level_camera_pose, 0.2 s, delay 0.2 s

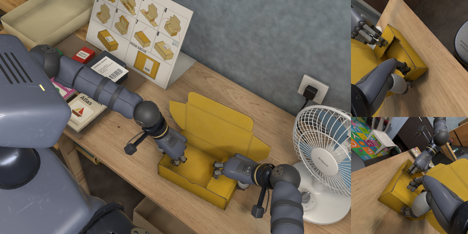R 162 1047 550, -8 97 24, -86 -19 48, 56, tips 15 11 124, 24 83 125, 6 82 125, -10 40 66, -21 39 60. L -16 1082 656, -10 94 32, -83 -26 50, 11, tips 15 -42 122, 24 -68 124, 6 -67 123, -10 -43 56, -22 -42 51. Base. Camera 1116, 0 80 60, 100 -1 0
R541762388492597524414481548056t500500500i500500500m500500500r500500500l500500500 L496771414490594532417474550011t500500500i500500500m500500500r500500500l500500500 B500500500

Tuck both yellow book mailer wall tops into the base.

R542767386518598511415510552056t500501500r499500500 L496771414489594532418474550000t502474487i498516495m500515493r500501501
